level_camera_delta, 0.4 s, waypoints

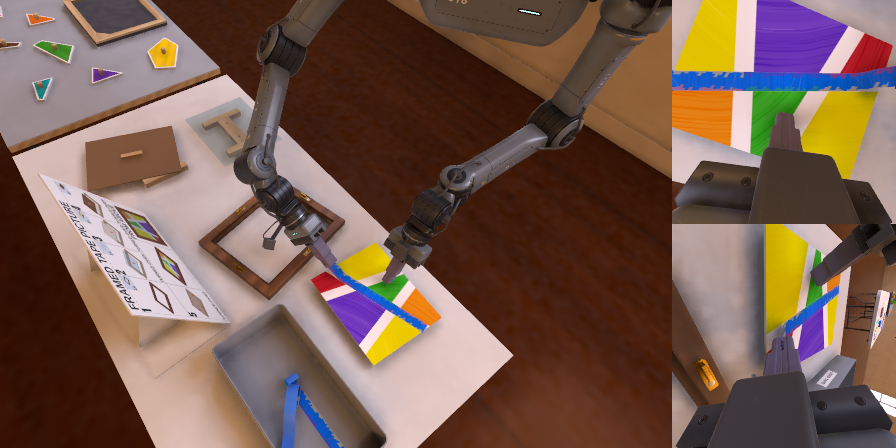R 23 903 557, 62 64 -45, 52 -77 -38, 1. L 171 921 524, -35 87 -35, -71 0 70, 0. Base. Camera 960, 4 80 59, 100 -4 0

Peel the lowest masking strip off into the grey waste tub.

R552435467499518500499 L501504501500500500500 B500500500
